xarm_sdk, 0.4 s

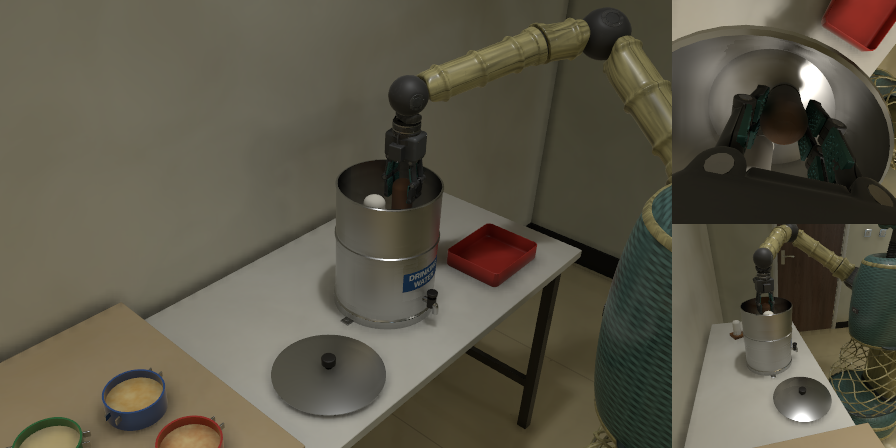R 714 -10 284, 1 -1 -100, -99 -12 -1, 46. Camera -130 1209 1093, 56 -65 -52, -76 -65 1
arm.set_servo_cartesian([714.2, -9.6, 284.4, -179.7, -0.7, -83.4])
arm.set_gripper_position(351)

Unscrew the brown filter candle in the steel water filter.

arm.set_servo_cartesian([714.7, -9.0, 284.8, -180.7, -0.1, -34.0])
arm.set_gripper_position(278)
